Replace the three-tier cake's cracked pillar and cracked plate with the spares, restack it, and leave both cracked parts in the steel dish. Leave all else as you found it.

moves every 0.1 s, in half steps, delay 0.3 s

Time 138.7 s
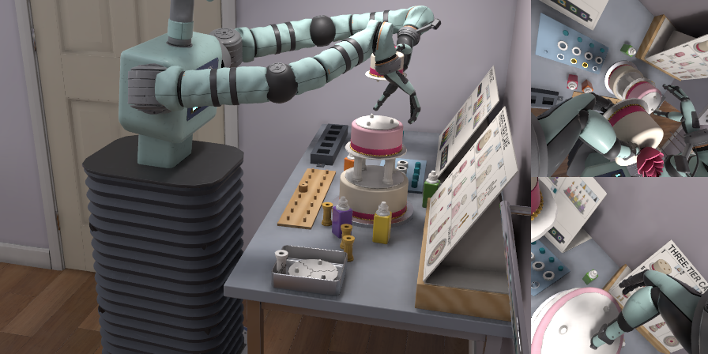C523 R579637672477597509594524475081t513491604i517588605m504584606e503607638 L585615719443495418503400504055t513492604i518425607m503425605e538604776

R479482470500494496500t499516501i500486501m500488500
R463482449500490496500t500513500i500489500m500488500
R450488433499488494500t500512500i500489500m500488500
R438498426500486493500t500505500i500490500m500489500
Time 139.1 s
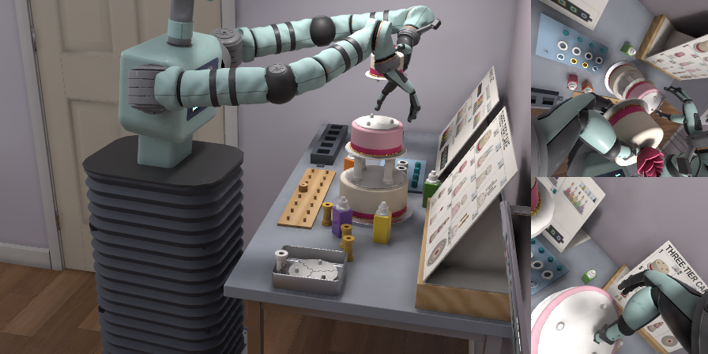C523 R578636670479597508594523476067t513499605i517578606m503579605e503607636 L585615720443495418503400504055t513492604i518425607m503425605e538604776

R429510425500484493500t500505500i500496500m500495500
R425524432500482493500t500501500m500499500
R425540446499482494500t500505500i500498500m500499500
R426552461497482493500t500501500m500498500
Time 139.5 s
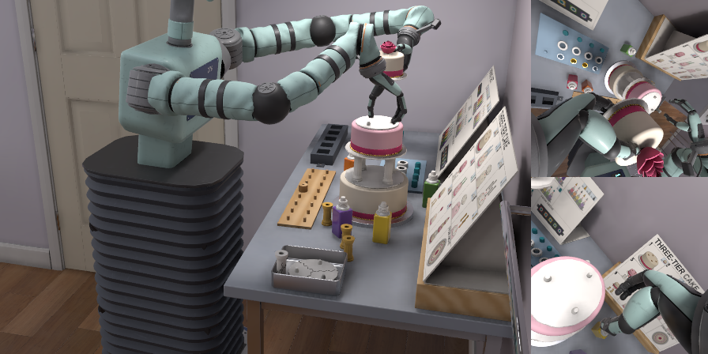C523 R567635655484599506597517485042t513511605i517566606m504566605e498613615 L585615719443495418503400504055t513492604i518425607m503425605e538604776

R429564477498482492500t500502500m500499500
R434576492500482493500t501506499i500495499m500497499
R441582508499484494500t500501500i501500500m500499500e454578479
R450586520499486494500
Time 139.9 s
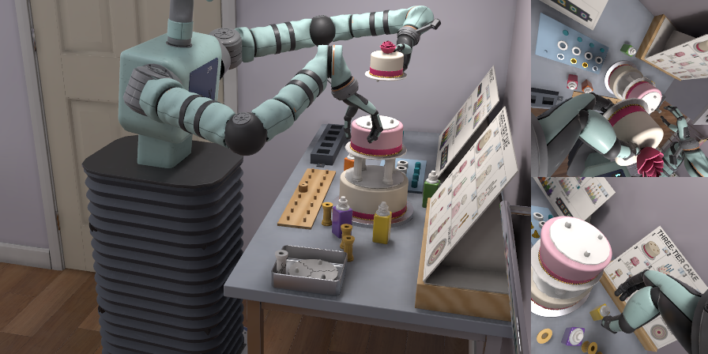C523 R551645645491600502600509498038t513514605i517564606m504565605e485623596 L585615719443495418503400504055t513492604i518425607m503425605e538604776

R460586530500488496500i500502500m500501500
R469588535500488496500t500498500i500501500m500501500
R476584535500490496500
R482576529499492497500
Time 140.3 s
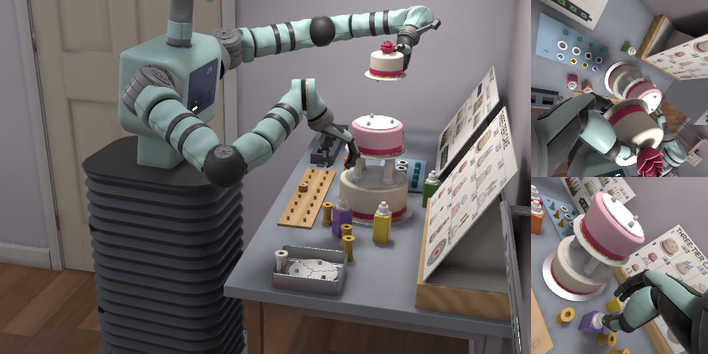C523 R540664647496600501599504510035t513516604i518563605m504563605e474640590 L585615719443495418503400504055t513492604i518425607m503425605e538604776

R488562519499494497500
R493542507
R495522504499498497500
hold
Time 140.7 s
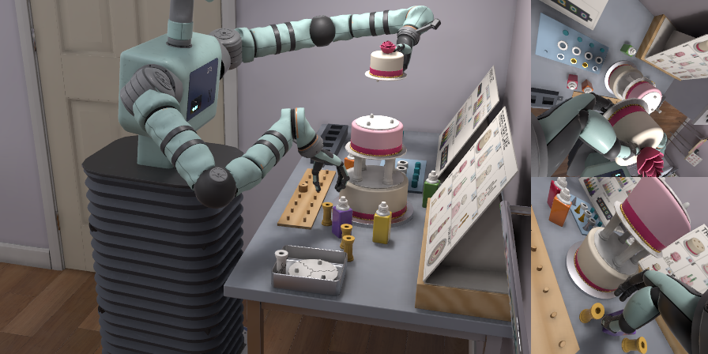C523 R536682654499600500599501517037t513514604i518564605m504564605e468653593 L585615719443495418503400504055t513492604i518425607m503425605e538604776

hold
hold
hold
hold
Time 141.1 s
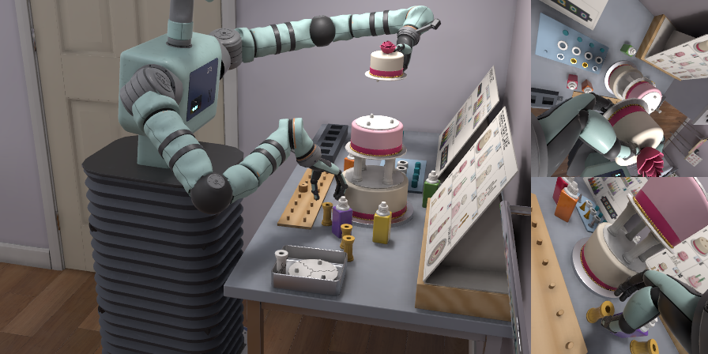C523 R536687655500600500598500518037t513514604i518564605m504564605e466657594 L585615719443495418503400504055t513492604i518425607m503425605e538604776

R501496498
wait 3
R497506501
R497516501
R497528501
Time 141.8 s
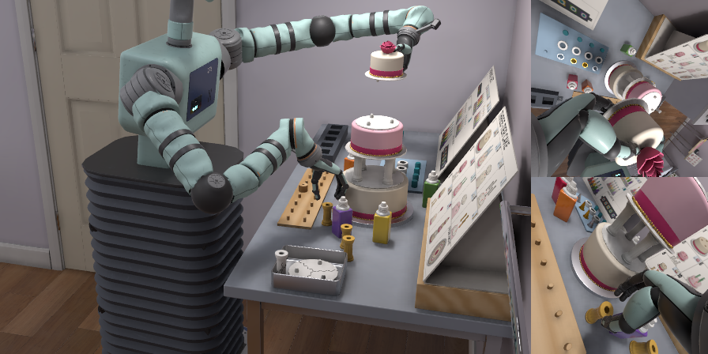C523 R536686655500600500598500518037t513514604i518564605m504564605e466657594 L585615719443495418503400504055t513492604i518425607m503425605e538604776

R497536501t500503500i500497500m500498500
R496532500t500509500i500492500m500492500
R497520498t500512500i500488500m500488500
R498508499t500511500i500488500m500488500
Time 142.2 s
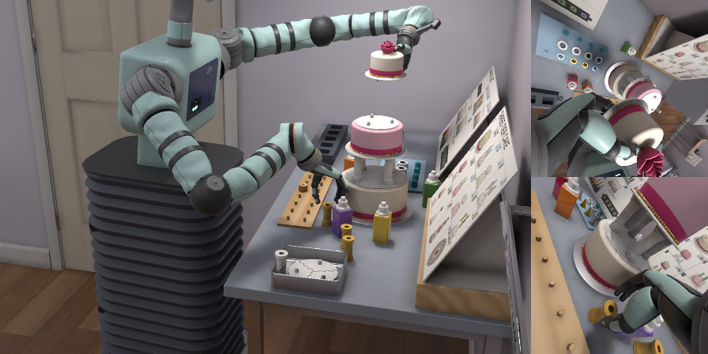C523 R536691655500600500598500518037t513514604i518564605m504564605e465659595 L585615719443495418503400504055t513492604i518425607m503425605e538604776

Rt500510500i500494500
Rt500501500i500495500m500495500
Rt500502499i500497499m500500499
Rt501506498i499495498m500499499
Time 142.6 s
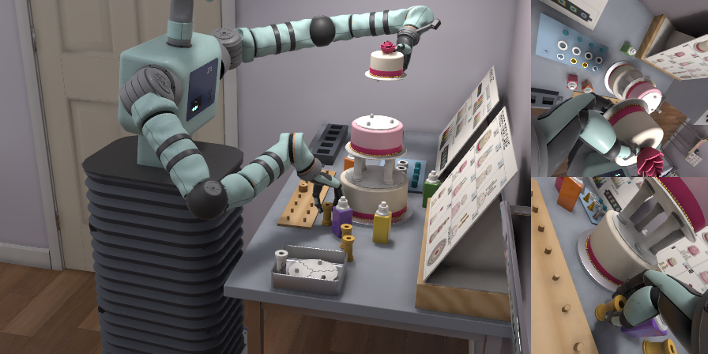C523 R536696655500600500598500518017t513524604i518554606m504554605e463661596 L585615719443495418503400504055t513492604i518425607m503425605e538604776

Rt501510496i499494497m500498498
Rt501510497
Rt501507498i500495499m500497499
R497494501
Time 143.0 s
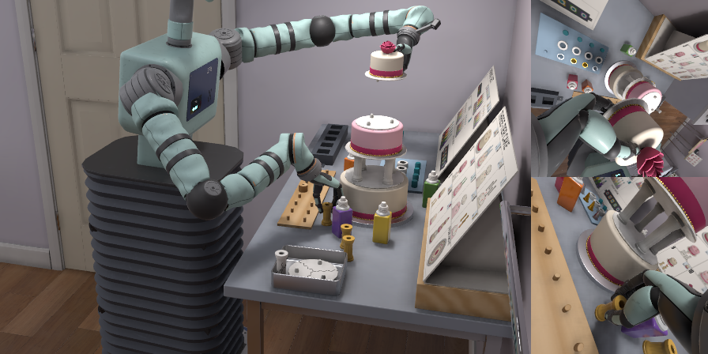C523 R536696655500600500598500518015t513524605i518551606m503553605e463661596 L585615719443495418503400504055t513492604i518425607m503425605e538604776

R497484501
R497470501
R498446499
R498422499
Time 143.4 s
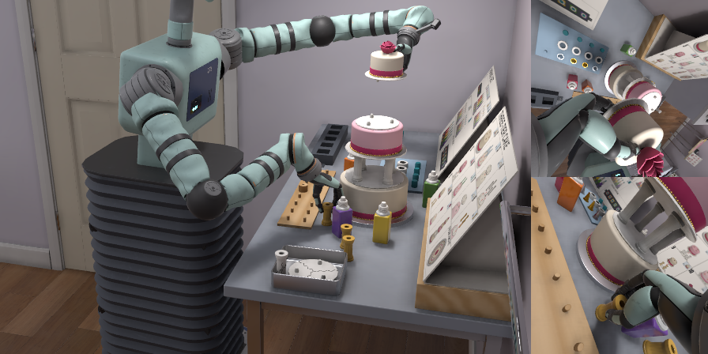C523 R536696655500600500598500518014t513525604i518551606m503552605e463661596 L585615719443495418503400504055t513492604i518425607m503425605e538604776

R501408498502502501500
R504398498t500508498i499494498
R506394499500502500500t500509498i499493498m500497499
R510394499t500510498m500496499
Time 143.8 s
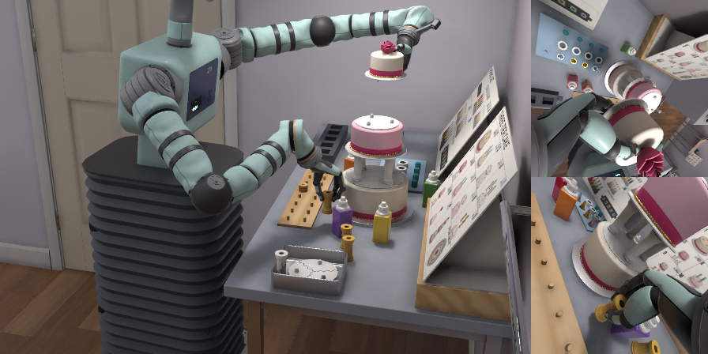C523 R536685655500600500598500518014t513525604i518551606m503552605e467657594 L585615719443495418503400504055t513492604i518425607m503425605e538604776

R515396498500502500500t501508498i500494498m500497499
R517396499500504500500e538432507
R523398500500504500500t501507498i500495498e538432514
R529400502500504500500e538430519
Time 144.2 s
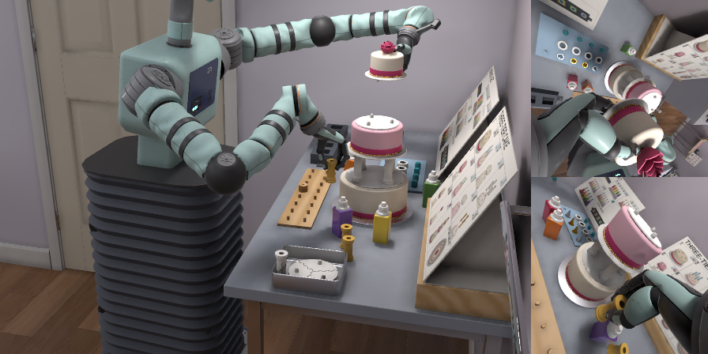C523 R539663655500600500599500516014t512525604i517551606m503552605e475643592 L585615719443495418503400504055t513492604i518425607m503425605e538604776

R539404505500506500500e539432529
R547412511500508500500e539438539
R559424518500510500500
R569444529499512497500t501509497i500494498
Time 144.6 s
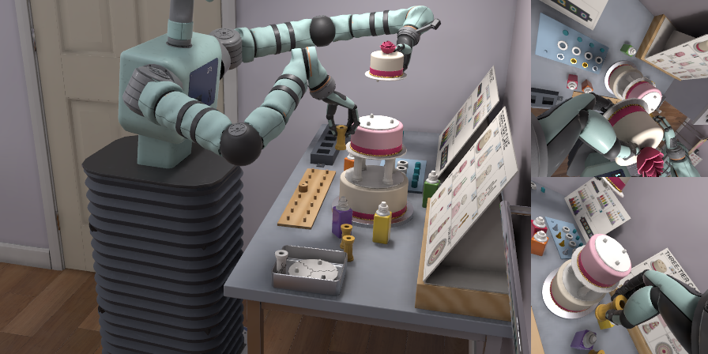C523 R544641655500600500599500514014t512525604i518551605m503552605e483627595 L585615719443495418503400504055t513492604i518425607m503425605e538604776

R576470540499514497500t501510497
R576494548499514497500t501511497i499493498m501497499
R571512549499514497500
R559522546500514496500
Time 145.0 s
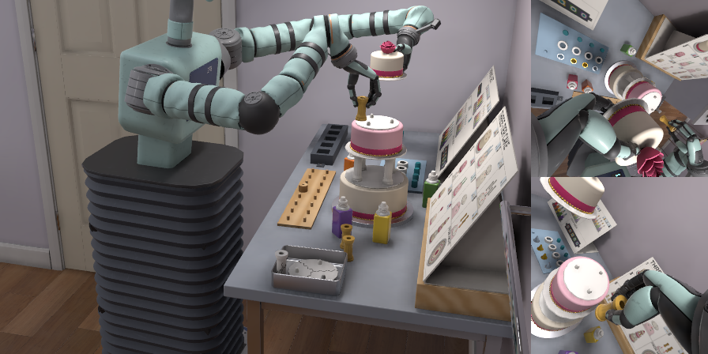C523 R558625659499600500600501506014t512525604i518551605m503552605e493613606 L585615719443495418503400504055t513492604i518425607m503425605e538604776

R538520533500512496500
R520512517500508496500
R507504507
R500500500
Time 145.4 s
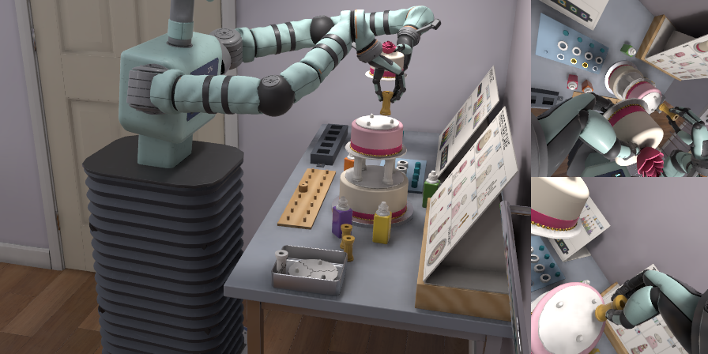C523 R574626670498600500600502496013t512525604i517551605m504552605e500610623 L585615720443495418503400504055t513492604i518425607m503425605e538604776

hold
hold
R497508501
R497516501
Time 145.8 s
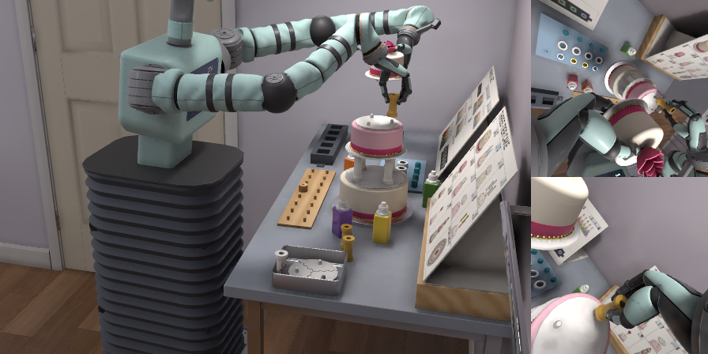C523 R578628672500600500600500492013t512525604i517551605m504552605e501610627 L585615719443495418503400504055t513492604i518425607m503425605e538604776

R498518499
R497516498
R494508499
hold
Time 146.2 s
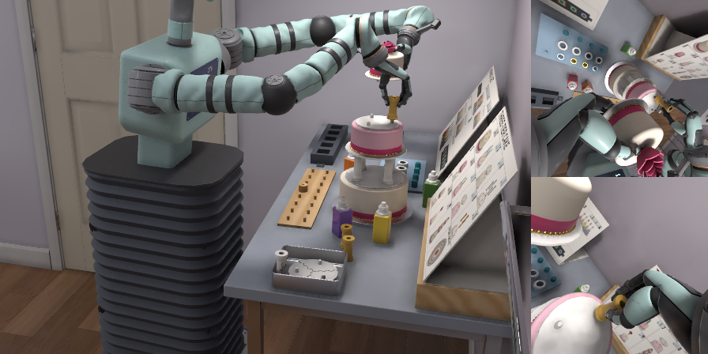C523 R578630673500600500600500492013t512525604i517551605m504552605e501612627 L585615720443495418503400504055t513492604i518425607m503425605e538604776

hold
hold
hold
hold
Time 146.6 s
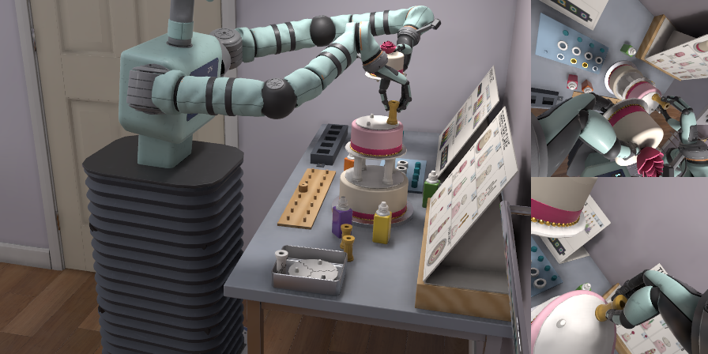C523 R578633673500600500600500492013t512525604i517551605m504552605e501613627 L585615719443495418503400504055t513492604i518425607m503425605e538604776

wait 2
R495500497t501505499i500497499m500498499
R495502497t500499500i500499500m500499500
Ri500501500m500501500
Rt500499500i500502500m500502500
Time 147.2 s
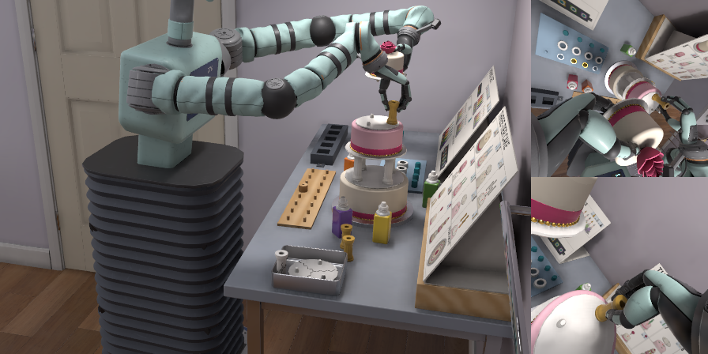C523 R578633673500600500600500492013t512525604i517551605m504552605e501613627 L585615719443495418503400504055t513492604i518425607m503425605e538604776

Rt500498500i500503500m500503500
Rt500497500i500503500m500504500
Rt500491500i500510500m500509500
R496494500t500491500i500510500m500509500
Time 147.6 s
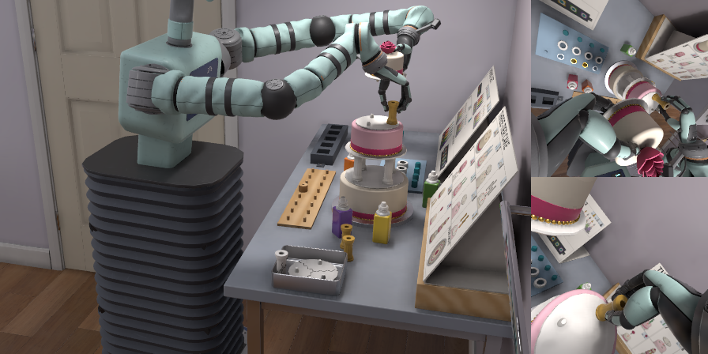C523 R578634672500600500600500492017t512523604i518552606m504553605e501614627 L585615719443495418503400504055t513492604i518425607m503425605e538604776

R496482500t501494500
R496472500
R495466497
R494466491
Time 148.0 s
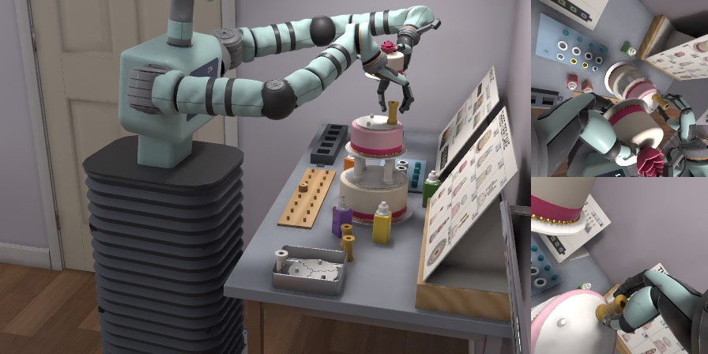C523 R578633673500600500600500492034t512516604i518562606m504562605e501614627 L585615719443495418503400504055t513492604i518425607m503425605e538604776

R491474473
R487486449
R476500426
R464514410
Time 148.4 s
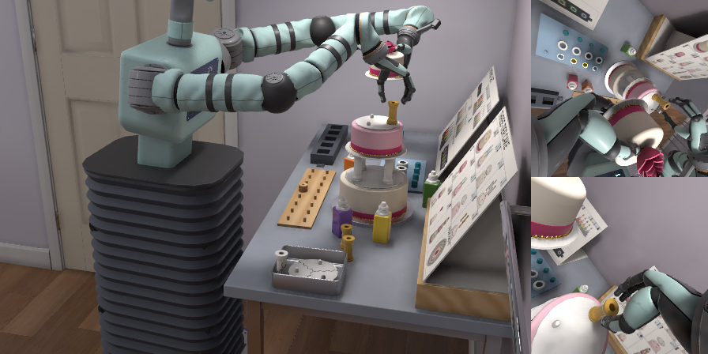C523 R577627671500600500600500492037t513514604i518564606m504564605e501610627 L585615720443495418503400504055t513492604i518425607m503425605e538604776

R455532413
R449552423
R447566434
R449576442
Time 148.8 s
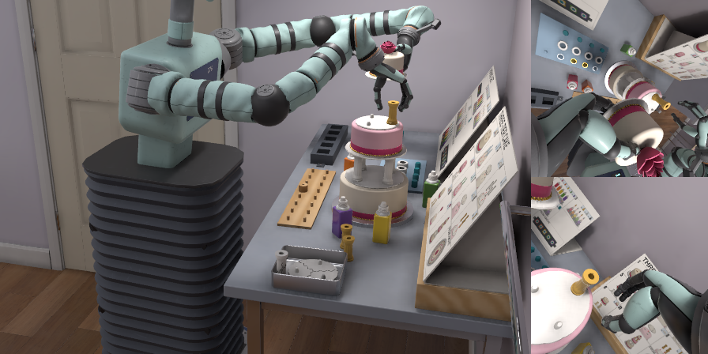C523 R572629655501600500600499492037t513514604i518564606m504564605e497613614 L585615719443495418503400504055t513492604i518425607m503425605e538604776

R451582450e451564453
R453586454e449566461
R455588455
R456590456
